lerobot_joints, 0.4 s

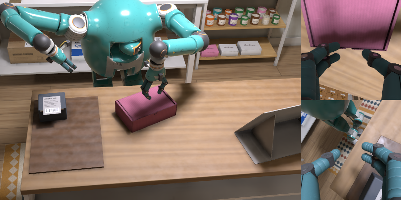R joints 85 119 -52 122 149 -94 9, 272 -306 182, -36 45 -81, 90 41 -16, 39, tips 0 -28 145, 12 27 146, -12 28 146. L joints 116 37 -59 77 94 -107 -9, 537 25 161, -1 -2 -100, -25 97 -2, 40, tips 0 29 145, 12 -28 147, -12 -28 146. Torso joints 409. Base. Camera 1855 -446 1373, -70 24 -67, 29 96 5
{"right_j1.pos": 84.5, "right_j2.pos": 118.9, "right_j3.pos": -51.7, "right_j4.pos": 121.8, "right_j5.pos": 149.4, "right_j6.pos": -93.8, "right_j7.pos": 8.6, "right_grip.pos": 31, "right_thumb_x.pos": 0.0, "right_thumb_y.pos": -28.2, "right_thumb_z.pos": 145.0, "right_index_x.pos": 11.5, "right_index_y.pos": 27.5, "right_index_z.pos": 146.3, "right_middle_x.pos": -11.5, "right_middle_y.pos": 27.5, "right_middle_z.pos": 146.2, "left_j1.pos": 115.5, "left_j2.pos": 37.5, "left_j3.pos": -58.5, "left_j4.pos": 76.6, "left_j5.pos": 93.7, "left_j6.pos": -107.3, "left_j7.pos": -9.3, "left_grip.pos": 32, "left_thumb_x.pos": 0.0, "left_thumb_y.pos": 29.2, "left_thumb_z.pos": 145.2, "left_index_x.pos": 11.5, "left_index_y.pos": -27.9, "left_index_z.pos": 146.7, "left_middle_x.pos": -11.5, "left_middle_y.pos": -27.8, "left_middle_z.pos": 146.4, "t1.pos": 409.1, "forward.pos": 0.0, "left.pos": 0.0, "turn_left.pos": 0.0}

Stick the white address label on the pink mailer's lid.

{"right_j1.pos": 72.4, "right_j2.pos": 115.2, "right_j3.pos": -45.6, "right_j4.pos": 120.2, "right_j5.pos": 147.6, "right_j6.pos": -92.3, "right_j7.pos": 8.2, "right_grip.pos": 31, "right_thumb_x.pos": 0.0, "right_thumb_y.pos": -28.5, "right_thumb_z.pos": 145.0, "right_index_x.pos": 11.5, "right_index_y.pos": 27.3, "right_index_z.pos": 146.4, "right_middle_x.pos": -11.5, "right_middle_y.pos": 27.9, "right_middle_z.pos": 146.3, "left_j1.pos": 106.6, "left_j2.pos": 32.6, "left_j3.pos": -51.4, "left_j4.pos": 73.7, "left_j5.pos": 86.0, "left_j6.pos": -110.9, "left_j7.pos": -11.9, "left_grip.pos": 31, "left_thumb_x.pos": 0.0, "left_thumb_y.pos": 29.2, "left_thumb_z.pos": 146.0, "left_index_x.pos": 11.5, "left_index_y.pos": -27.8, "left_index_z.pos": 146.2, "left_middle_x.pos": -11.5, "left_middle_y.pos": -27.9, "left_middle_z.pos": 146.4, "t1.pos": 432.0, "forward.pos": 0.0, "left.pos": 0.0, "turn_left.pos": 0.0}
